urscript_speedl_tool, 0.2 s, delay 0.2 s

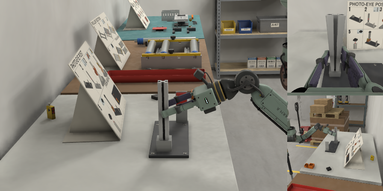R 56 449 1309, -93 35 8, 9 0 100, 34. Base. Camera 583, -1 29 96, 100 4 0

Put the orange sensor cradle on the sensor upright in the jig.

speedl(in_tool([0.002, 0.000, -0.024, 0.00, 0.00, 0.00]), a=5)
rq_move(164)
set_base([0.000, 0.000, 0.00])
